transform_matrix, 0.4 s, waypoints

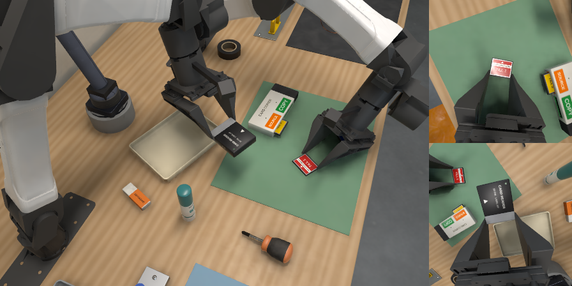R 273 -6 900, 32 -13 -94, -45 -89 -3, 54. L 450 52 816, -31 -45 -84, -83 56 0, 42. Camera 452 -402 1417, -27 54 -80, 92 40 -3
right matrix: 0.836 -0.448 0.318 0.273 -0.430 -0.894 -0.130 -0.006 0.342 -0.028 -0.939 0.900; gripper: 0.054
left matrix: -0.473 -0.826 -0.305 0.450 -0.694 0.563 -0.448 0.052 0.542 0.000 -0.840 0.816; gripper: 0.042

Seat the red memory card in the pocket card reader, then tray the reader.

right matrix: 0.833 -0.455 0.315 0.274 -0.437 -0.890 -0.130 -0.006 0.340 -0.030 -0.940 0.900; gripper: 0.044
left matrix: -0.477 -0.822 -0.313 0.446 -0.691 0.570 -0.444 0.054 0.543 0.005 -0.840 0.839; gripper: 0.032
